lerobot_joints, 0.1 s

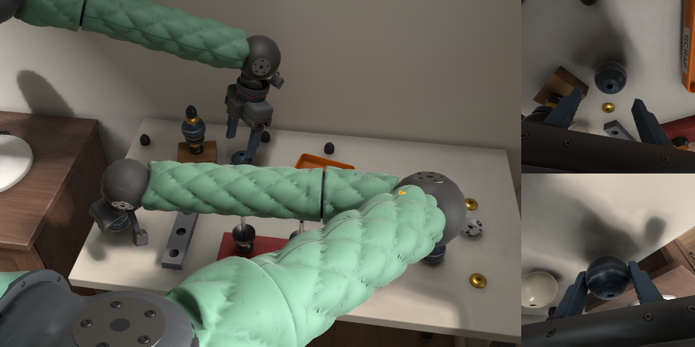R joints 69 33 -97 129 -136 64 43, 538 81 40, 25 43 -87, -86 50 0, 55. L joints 96 7 -115 80 108 -80 28, 776 -116 86, -20 17 -97, -63 -78 0, 70. Torso joints 713. Base. Camera -78 -430 913, 67 21 -71, 28 -96 -2
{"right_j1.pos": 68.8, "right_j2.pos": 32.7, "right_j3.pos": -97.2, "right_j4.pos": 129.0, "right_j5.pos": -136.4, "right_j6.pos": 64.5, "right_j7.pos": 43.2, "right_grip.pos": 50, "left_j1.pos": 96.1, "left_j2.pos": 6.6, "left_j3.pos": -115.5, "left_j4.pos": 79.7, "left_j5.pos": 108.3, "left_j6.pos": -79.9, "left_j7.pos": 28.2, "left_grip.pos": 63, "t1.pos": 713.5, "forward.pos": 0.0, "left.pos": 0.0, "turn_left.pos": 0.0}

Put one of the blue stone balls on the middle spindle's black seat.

{"right_j1.pos": 73.4, "right_j2.pos": 35.4, "right_j3.pos": -96.6, "right_j4.pos": 131.2, "right_j5.pos": -128.7, "right_j6.pos": 62.1, "right_j7.pos": 36.4, "right_grip.pos": 41, "left_j1.pos": 96.2, "left_j2.pos": 6.6, "left_j3.pos": -115.5, "left_j4.pos": 79.7, "left_j5.pos": 108.3, "left_j6.pos": -79.9, "left_j7.pos": 28.3, "left_grip.pos": 63, "t1.pos": 713.6, "forward.pos": 0.0, "left.pos": 0.1, "turn_left.pos": 0.0}
